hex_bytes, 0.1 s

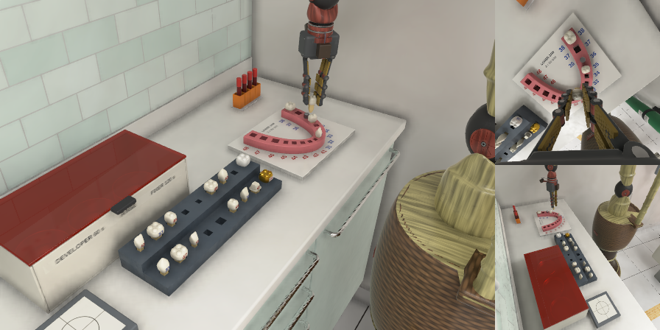R 180 566 1123, -2 100 -1, 97 2 23, 21. Camera 710, 0 58 82, 100 0 0

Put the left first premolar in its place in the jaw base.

8468758407F57EB7BCFFF
